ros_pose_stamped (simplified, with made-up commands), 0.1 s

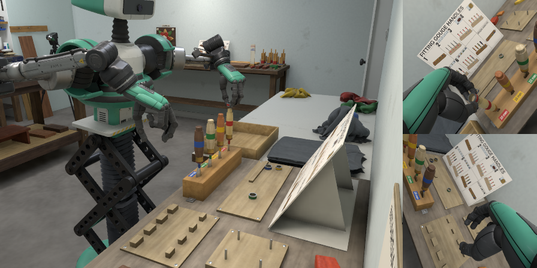R 437 -384 255, 0 0 -100, 82 57 0, 34, tips 15 22 125, 24 71 126, 6 71 126, -10 41 66, -21 39 59. L 449 68 243, -1 -2 -100, -94 34 0, 11, tips 16 -34 124, 24 -62 125, 6 -58 124, -10 -43 56, -22 -42 51. Base. Camera 901 -1038 524, -43 84 -32, 89 45 0
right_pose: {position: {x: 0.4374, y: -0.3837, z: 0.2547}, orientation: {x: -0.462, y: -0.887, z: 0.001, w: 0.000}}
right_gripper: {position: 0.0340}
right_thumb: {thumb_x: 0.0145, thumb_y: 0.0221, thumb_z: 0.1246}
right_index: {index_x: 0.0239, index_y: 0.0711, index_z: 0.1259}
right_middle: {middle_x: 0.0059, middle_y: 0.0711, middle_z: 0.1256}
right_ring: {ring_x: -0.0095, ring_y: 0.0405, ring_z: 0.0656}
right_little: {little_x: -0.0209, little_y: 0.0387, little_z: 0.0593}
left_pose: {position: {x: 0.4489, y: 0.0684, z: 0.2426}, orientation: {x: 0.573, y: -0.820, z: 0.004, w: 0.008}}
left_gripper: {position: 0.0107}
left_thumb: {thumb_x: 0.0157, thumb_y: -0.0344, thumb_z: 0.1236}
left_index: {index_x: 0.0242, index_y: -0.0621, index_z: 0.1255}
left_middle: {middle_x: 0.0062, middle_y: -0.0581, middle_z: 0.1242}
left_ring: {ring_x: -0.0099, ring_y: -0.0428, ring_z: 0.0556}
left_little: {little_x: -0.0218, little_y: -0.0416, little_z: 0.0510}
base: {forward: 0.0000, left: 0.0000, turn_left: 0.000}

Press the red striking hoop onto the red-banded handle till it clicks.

right_pose: {position: {x: 0.4371, y: -0.3835, z: 0.2546}, orientation: {x: -0.462, y: -0.887, z: 0.001, w: 0.000}}
right_gripper: {position: 0.0339}
right_thumb: {thumb_x: 0.0147, thumb_y: 0.0220, thumb_z: 0.1246}
right_index: {index_x: 0.0238, index_y: 0.0711, index_z: 0.1259}
right_middle: {middle_x: 0.0058, middle_y: 0.0711, middle_z: 0.1255}
right_ring: {ring_x: -0.0095, ring_y: 0.0407, ring_z: 0.0657}
right_little: {little_x: -0.0206, little_y: 0.0387, little_z: 0.0593}
left_pose: {position: {x: 0.4484, y: 0.0689, z: 0.2343}, orientation: {x: 0.573, y: -0.820, z: 0.008, w: 0.007}}
left_gripper: {position: 0.0000}
left_thumb: {thumb_x: 0.0177, thumb_y: -0.0544, thumb_z: 0.1155}
left_index: {index_x: 0.0210, index_y: -0.0459, index_z: 0.1194}
left_middle: {middle_x: 0.0061, middle_y: -0.0531, middle_z: 0.1222}
left_ring: {ring_x: -0.0100, ring_y: -0.0431, ring_z: 0.0553}
left_little: {little_x: -0.0214, little_y: -0.0416, little_z: 0.0510}
